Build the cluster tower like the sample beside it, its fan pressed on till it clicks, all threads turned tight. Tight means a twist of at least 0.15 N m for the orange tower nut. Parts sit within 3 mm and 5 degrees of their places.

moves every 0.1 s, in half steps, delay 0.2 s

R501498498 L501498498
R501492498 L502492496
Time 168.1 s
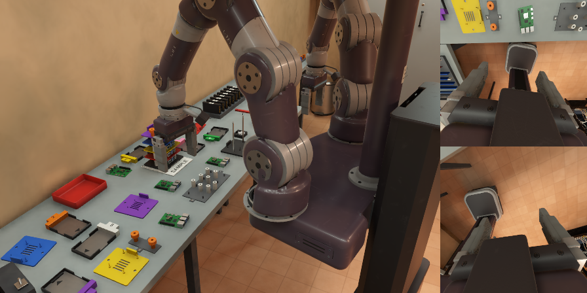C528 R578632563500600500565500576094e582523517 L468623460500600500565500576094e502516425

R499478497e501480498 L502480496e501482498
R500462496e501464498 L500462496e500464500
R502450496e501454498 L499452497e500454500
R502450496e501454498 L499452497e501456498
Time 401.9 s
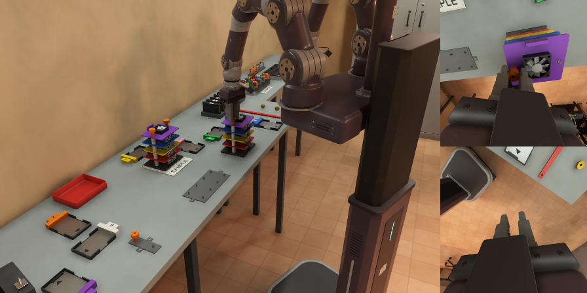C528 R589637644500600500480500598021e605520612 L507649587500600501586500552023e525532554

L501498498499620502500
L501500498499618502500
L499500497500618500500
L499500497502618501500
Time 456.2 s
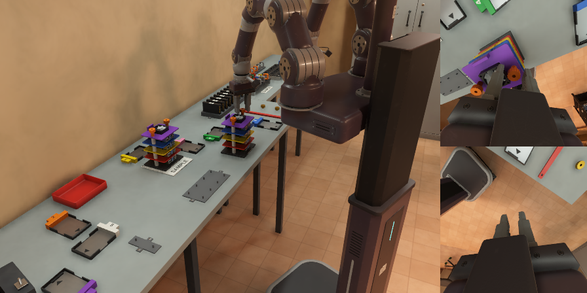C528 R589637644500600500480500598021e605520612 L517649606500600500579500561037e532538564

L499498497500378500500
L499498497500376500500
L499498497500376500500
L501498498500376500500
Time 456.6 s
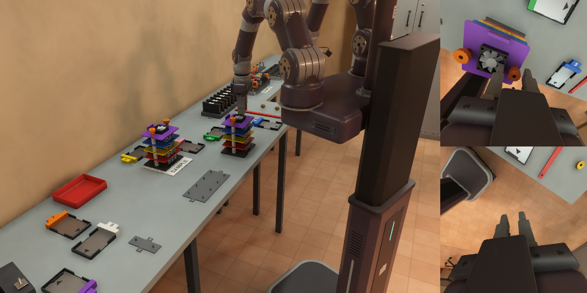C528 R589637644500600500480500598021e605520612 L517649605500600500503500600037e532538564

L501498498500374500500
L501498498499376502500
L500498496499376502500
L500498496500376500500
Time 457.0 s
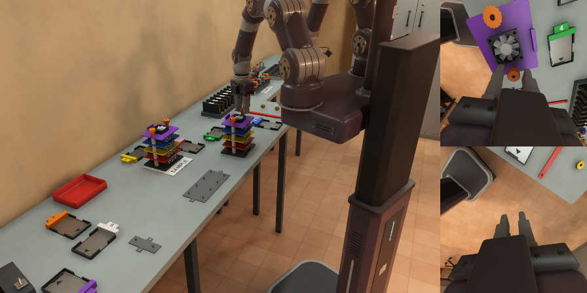C528 R589637644500600500480500598021e605520612 L517649606500600500424500565037e532538564

L499498497500380500500
L499500497500416500500
L501500498500464500500
hold
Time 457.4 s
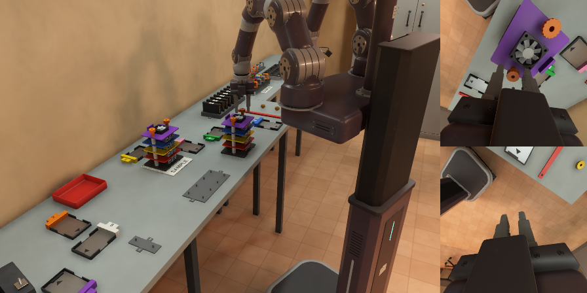C528 R589637644500600500480500598021e605520612 L517649605500600500400500492037e532538564

hold
L500498496502502501483
hold
L499498497500500500500
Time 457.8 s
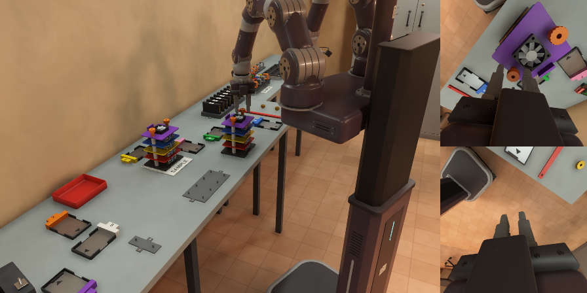C528 R589637644500600500480500598021e605520612 L517649605500600500401500489037e532538564

hold
L499498497500502500500
L499498497500540500500
L499498497500588500500
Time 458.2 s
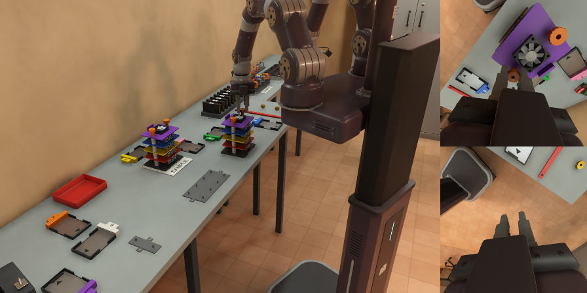C528 R589637644500600500480500598021e605520612 L517649605500600500401500489023e532538564

L501498498500616500500
L501498498501622498500
L501498498501624498500
L502498496500624500500
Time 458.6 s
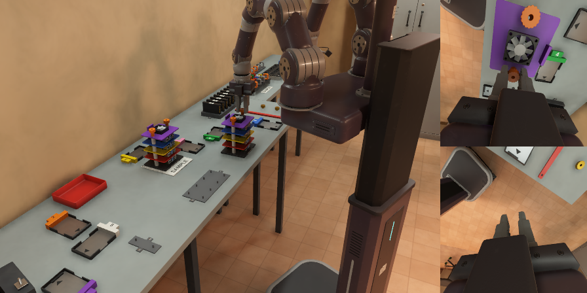C528 R589637644500600500480500598021e605520612 L517649605500600500419500558023e532538564

L502498496500624500500
L502498496501624498500
L500498496501624498500
L500498496500624500500
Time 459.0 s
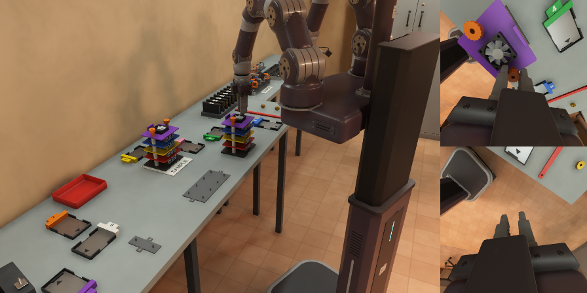C528 R589637644500600500480500598021e605520612 L517649606500600500495500600023e532538564

L500498496500624500500
L500500496500624500500
L498500495500624500500
L498500495500624500500
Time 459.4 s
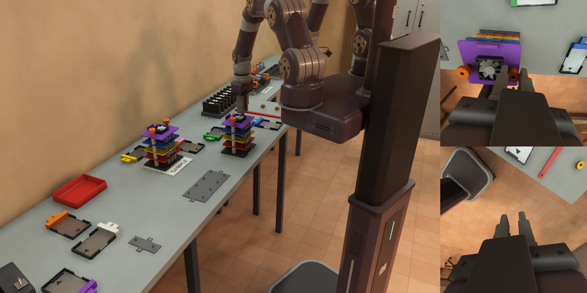C528 R589638644500600500480500598021e605520612 L517649606500600501574499567023e532538564

L498500495500624500500
L498500495499624502500
L497500494499624502500
L497500494499624502500
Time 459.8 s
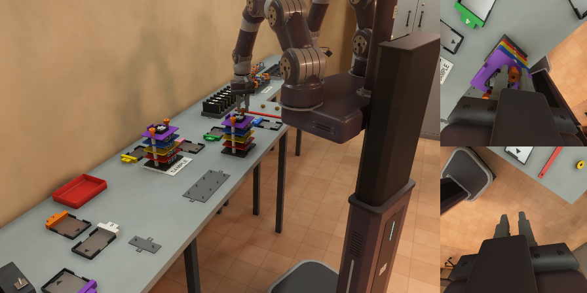C528 R589637644500600500480500598021e605520612 L518649606500600501599500484023e532538564

L497502494500624500500
L497502496498624499500
L496502495500622500500
L497502494500624500500
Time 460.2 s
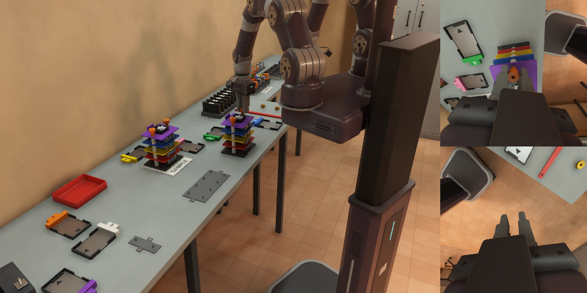C528 R589637644500600500480500598021e605520612 L518649606501600500550500413023e532538564

L498502492500626500500
L498502495499626502500
L498502495499624502500
L498500495500620500500
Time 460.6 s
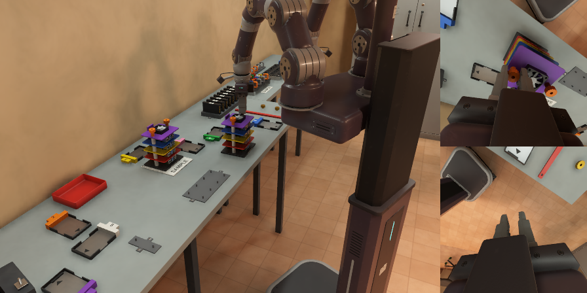C528 R589638644500600500480500598021e605520612 L517649606500600500463501407023e532538564

L498500495500584500500
L498500495500538500500
hold
hold
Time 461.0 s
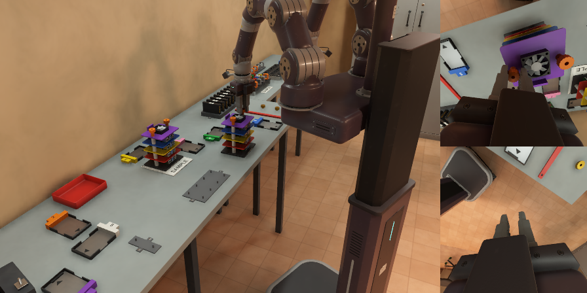C528 R589637644500600500480500598021e605520612 L517649606500600500418500443023e532538564

L498500495500498500514
hold
hold
hold
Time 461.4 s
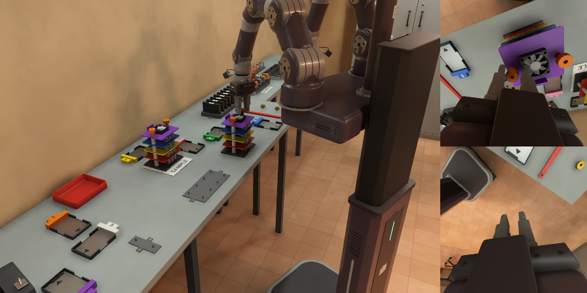C528 R589637644500600500480500598021e605520612 L517649605500600500417500444037e532538564

L501498498500496500500
L501498498500460500500
L501498498500414500500
L499498497500384500500
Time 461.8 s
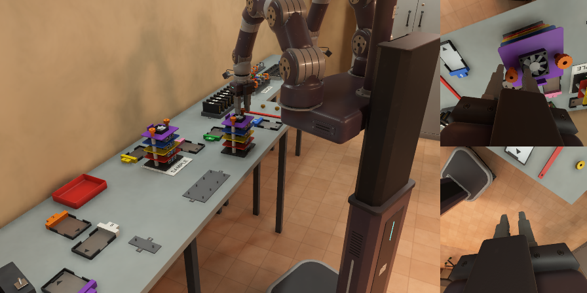C528 R589637644500600500480500598021e605520612 L517649605500600500424500435037e532538564

L499498497500376500500
L499498497500374500500
L501498498500376500500
L501498498500376500500
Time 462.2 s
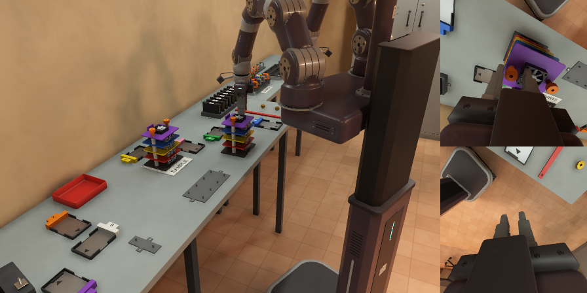C528 R589637644500600500480500598021e605520612 L517649605500600500499500400037e532538564

L502498496499376502500
L500498496499376502500
L499498497500376500500
L499500497500376500500
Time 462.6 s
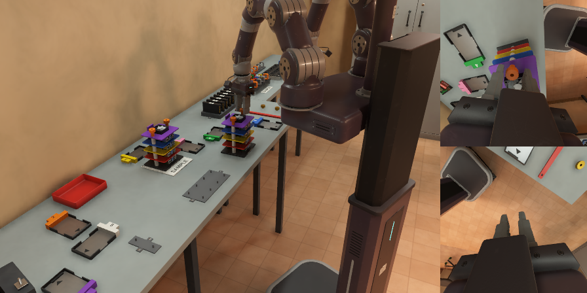C528 R589637644500600500480500598021e605520612 L517649605500600500577500437037e532538564

L499500497500376500500
L501498498500376500500
L501498498500376500500
L501498498500376500500
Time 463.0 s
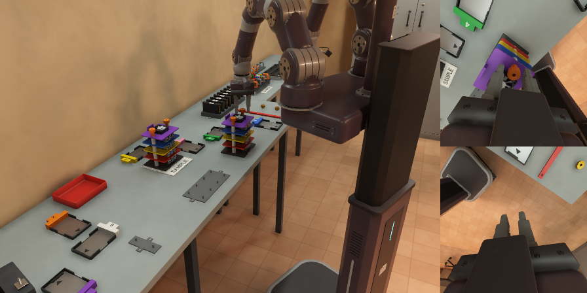C528 R589637644500600500480500598021e605520612 L517649605500600500598500520037e532538564

L500498496500376500500
L500498496500376500500
L500498496500376500500
L501498498500376500500
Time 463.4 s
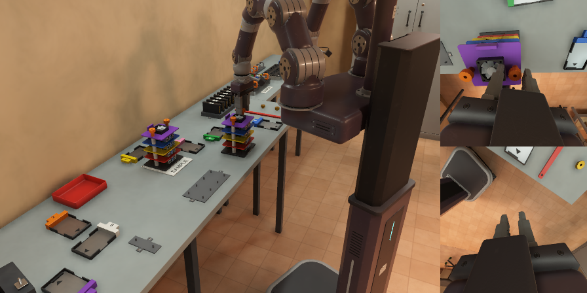C528 R589637644500600500480500598021e605520612 L517649605500600500546500589037e532538564

L501498498500376500500
L499500497500378500500
L499500497499374502500
L499498497499376502500
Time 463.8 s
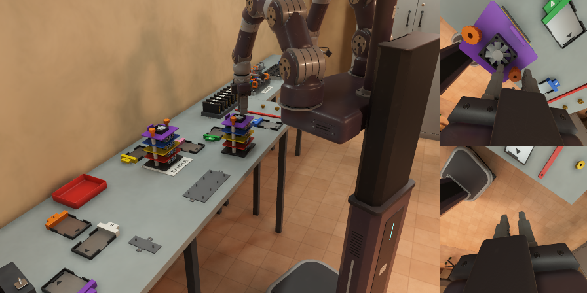C528 R589637644500600500480500598021e605520612 L517649605501600500460500592037e532538564

L501498498502376501500
L501498498502376501500
L500498496500380500500
L499498497500416500500
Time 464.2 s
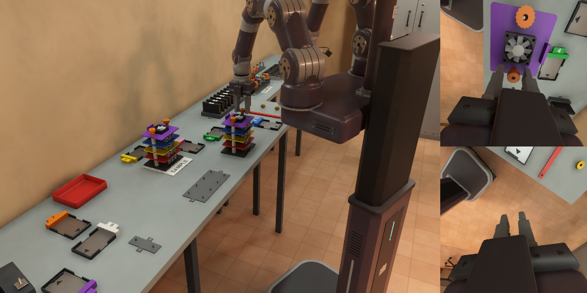C528 R589637644500600500480500598021e605520612 L517649606500600500403500526037e532538564

L499498497500464500500
hold
hold
L503498499
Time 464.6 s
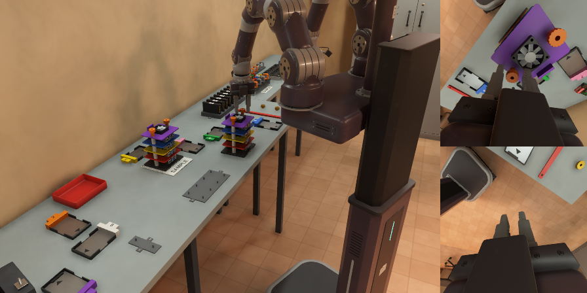C528 R589637644500600500480500598021e605520612 L517649605500600500401500488037e532538564

L504498502500500500500
hold
hold
hold
L501498498500500500483
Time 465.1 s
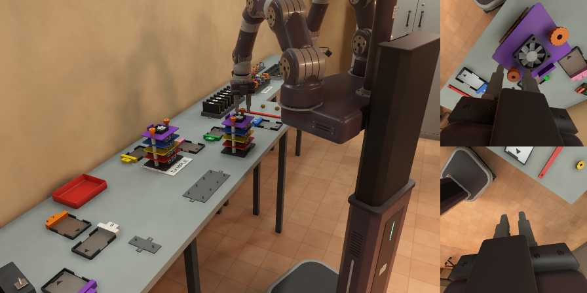C528 R589637644500600500480500598021e605520612 L517649606500600500401500488037e532538564

hold
hold
hold
L500498496502526501500
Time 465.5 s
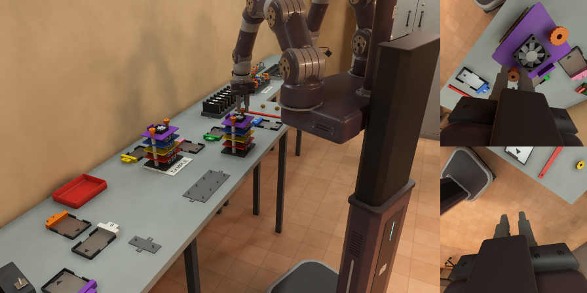C528 R589637644500600500480500598021e605520612 L517649606501600500401501488023e532538565

L500500496502574501500
L502500496500610500500
L500500496500622500500
L502500496500624500500
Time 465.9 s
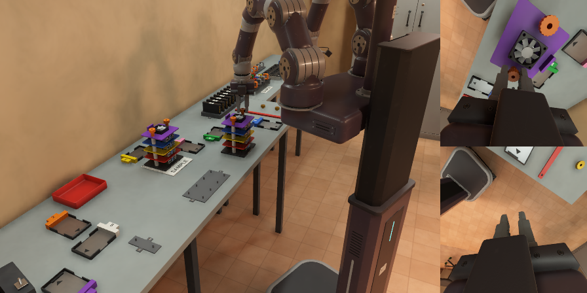C528 R589637644500600500480500598021e605520612 L517649606500600500405500532023e532538564

L502500496500624500500
L500500496500626500500
L500500496500626500500
L500500496498606499500
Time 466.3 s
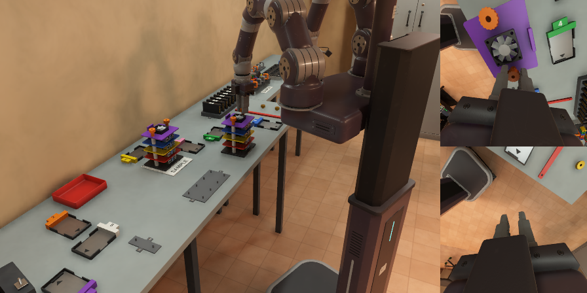C528 R589637644500600500480500598021e605520612 L517649606500600500466500594023e533538564

L501500494498574499500
L501500494501552498500
L501500494500542500500
L498500495500540500500
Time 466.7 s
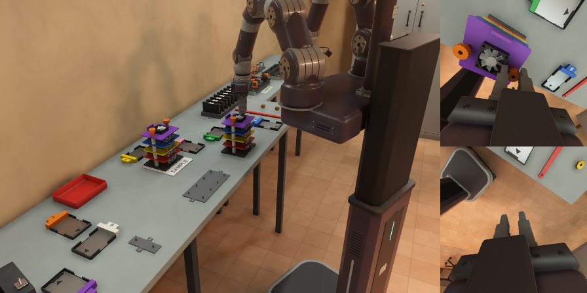C528 R589638645500600500480500598021e605520612 L518649606500600500525500597023e533538564

L498500495498540499500
L498500495498558499500
L498500495500590500500
L498500495500614500500
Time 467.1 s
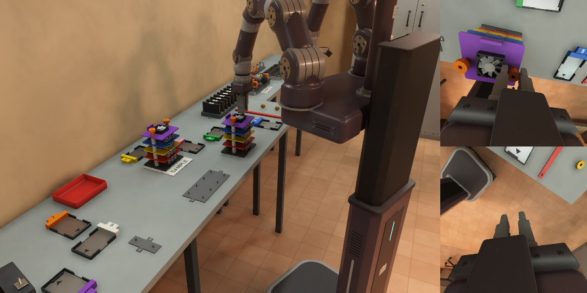C528 R589637644500600500480500598021e605520612 L518649607500600500555500583023e532538565

L498500495500624500500
L498500495500624500500
L498500495500624500500
L498500495500626500500
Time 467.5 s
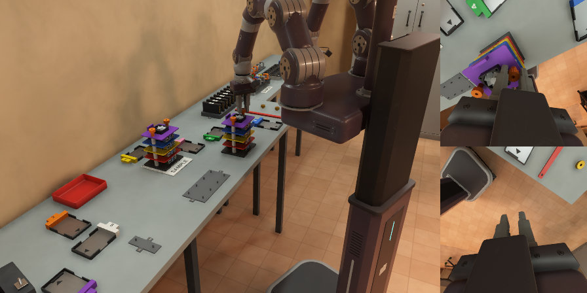C528 R589637644500600500480500598021e605520612 L518649607500600501599500514023e532538564

L498500495500624500500
L498500495500624500500
L498500495500626500500
L497500496500624500500
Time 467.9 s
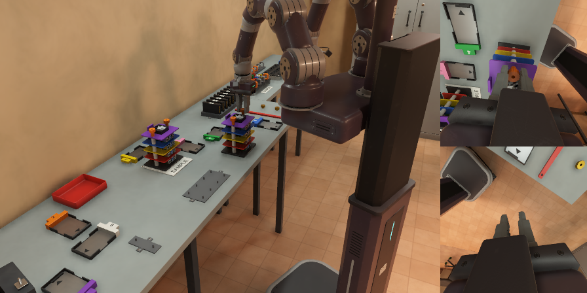C528 R589637644500600500480500598021e605520612 L518649606500600501573500431023e532538564

L496500495500624500500
L496500495500624500500
L498500495500624500500
L498500495500624500500
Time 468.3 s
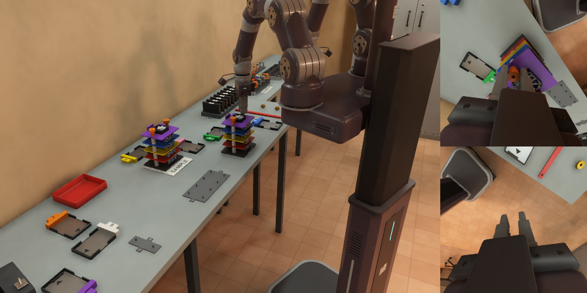C528 R589637644500600500480500598021e605520612 L518649606501600500492500400023e532538564

L498500495500624500500
L498500495500598500500
L497500496500552500500
hold
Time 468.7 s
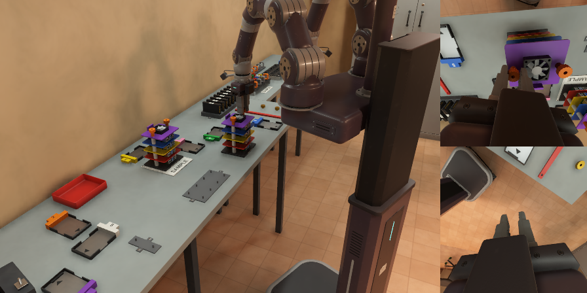C528 R589638644500600500480500598021e605520612 L518649606500600500421500438023e532538564

hold
hold
L499498497500500500500
hold
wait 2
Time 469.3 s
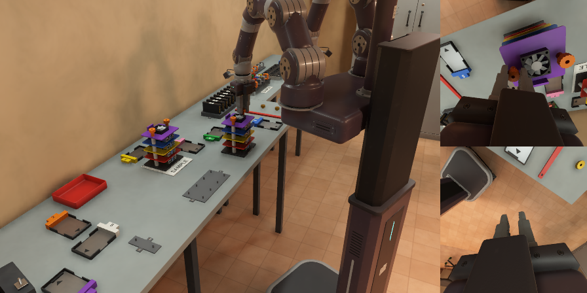C528 R589638644500600500480500598021e605520612 L518649606500600500417500445023e533538565

L499498497500500500500
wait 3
L500498496500500500514
hold
hold
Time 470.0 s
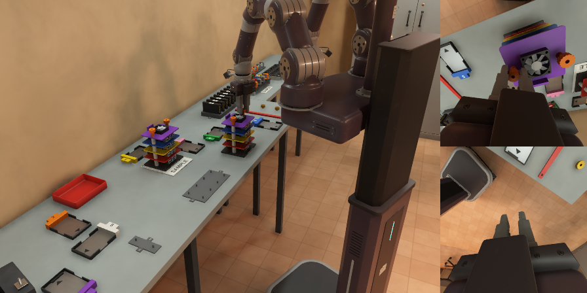C528 R589637644500600500480500598021e605520612 L518650606500600499417500445028e533539565

hold
L499498497502486501500
L499498497502442501500
L497500496500400500500
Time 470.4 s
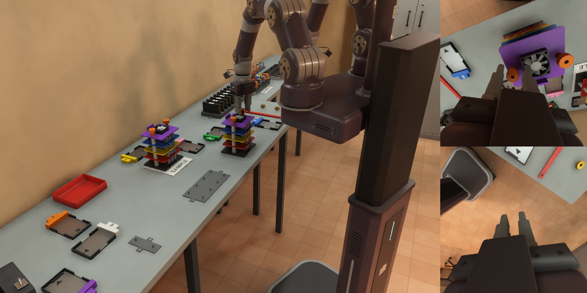C528 R589637644500600500480500598021e605520612 L518649606500600500419500442037e533538565

L499500497500380500500
L499500497500376500500
L502498496500376500500
L500498496500376500500
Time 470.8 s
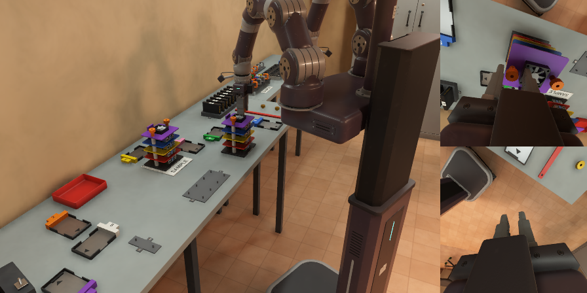C528 R589637644500600500480500598021e605520612 L517650606500600500484500401037e532539565

L501498498500374500500
L499498497500376500500
L499498497499376502500
L499498497499376502500
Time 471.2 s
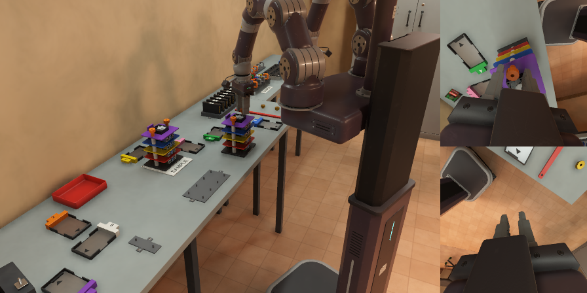C528 R589637644500600500480500598021e605520612 L518650606501600500566500425037e532538564

L501498498500376500500
L501498498500376500500
L502498496500376500500
L500500496500378500500
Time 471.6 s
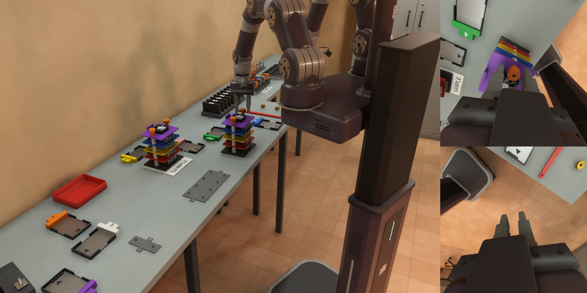C528 R589637644500600500480500598021e605520612 L517650606500600500600500505037e532538565

L499498497500376500500
L499498497500374500500
L501498498500376500500
L501498498500376500500
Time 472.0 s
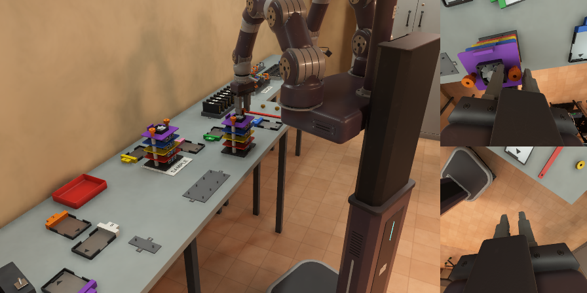C528 R589637644500600500480500598021e605520612 L517650606500600500559500581037e532538565

L501498498500376500500
L500498496500376500500
L500500496499376502500
L499498497499376502500
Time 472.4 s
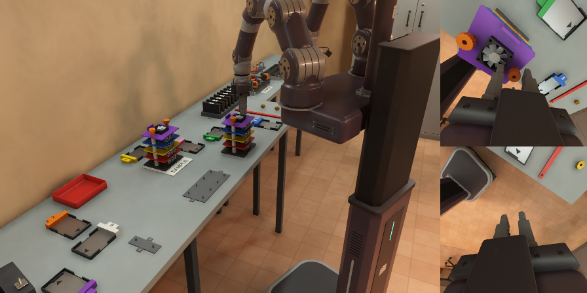C528 R589637644500600500480500598021e605520612 L518650606501600500474500597037e532538565

L501498498502376501500
L501498498502376501500
L499498497500376500500
L499498497500388500500
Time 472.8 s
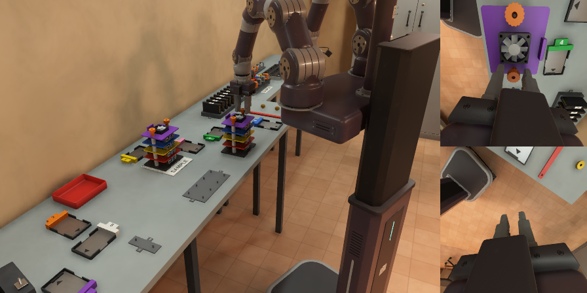C528 R589637644500600500480500598021e605520612 L518650606500600500409500540037e532538564

L499498497500430500500
L502498496500474500500
hold
hold
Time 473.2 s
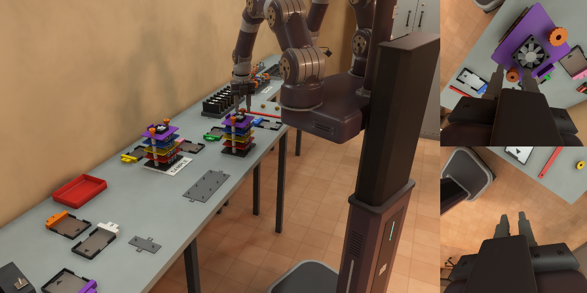C528 R589637644500600500480500598021e605520612 L518650606501600500401501488037e532538564

L501500498
L500500500
hold
L501498498
hold
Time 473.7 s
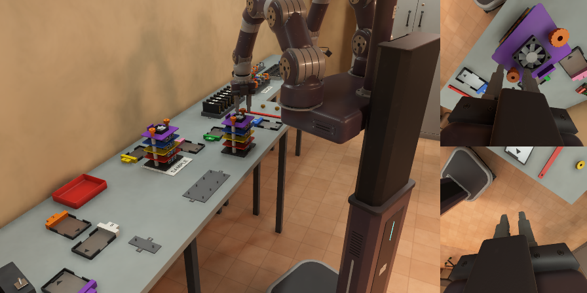C528 R589637644500600500480500598021e605520612 L518650606500600500401500489037e532539565

hold
L499498497500500500484
hold
hold
hold
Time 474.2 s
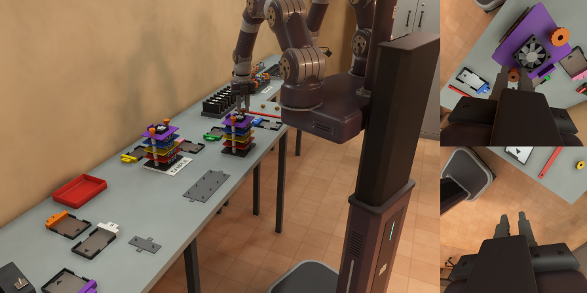C528 R589637644500600500480500598021e605520612 L518650606501600500401501489023e532539565

L501498498500508500500
L501498498500550500500
L501498498500594500500
L501498498500618500500
L501498498501624498500
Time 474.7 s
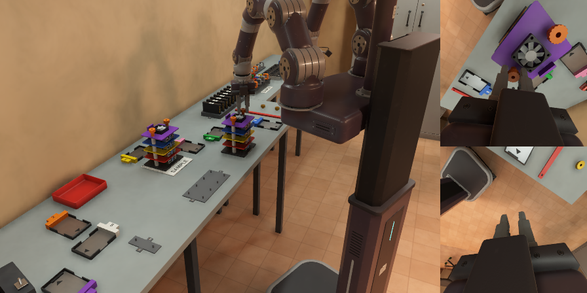C528 R589637644500600500480500598021e605520612 L518650606500600500401500512023e533539565

L502498496501626498500
L502498496501618498500
L502498496500592500500
L500498496500562500500
